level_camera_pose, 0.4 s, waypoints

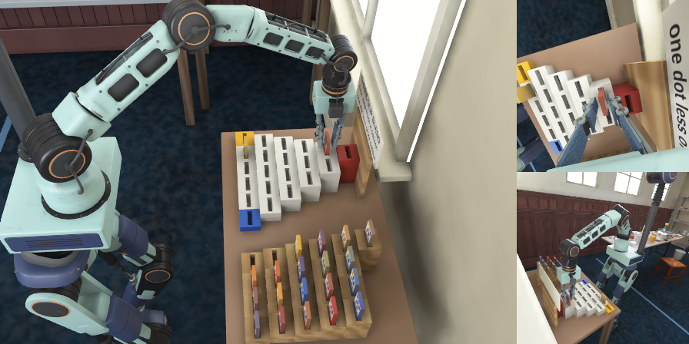R 187 1027 951, 1 100 1, 100 -1 6, 26. Base. Camera 1153, 0 78 63, 100 0 0
R547757488501600501600499506026 B500500500

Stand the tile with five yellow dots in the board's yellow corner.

R546746484
